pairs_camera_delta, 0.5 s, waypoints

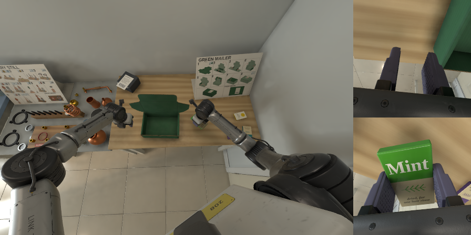R 140 19 808, 0 36 93, 73 -64 24, 54. L -292 36 776, 0 37 93, 100 3 -2, 34. Base. Head -31 69. Camera 1654, 0 -36 -93

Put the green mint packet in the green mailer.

R: position x=-204 y=-6 z=-4 rotation rx=-0.5 ry=+11.1 rz=+30.0 grip=-6 | L: position x=+0 y=-1 z=+0 rotation rx=+0.1 ry=+0.0 rz=+0.0 | base forward=+0 left=+0 turn_left=+0.0
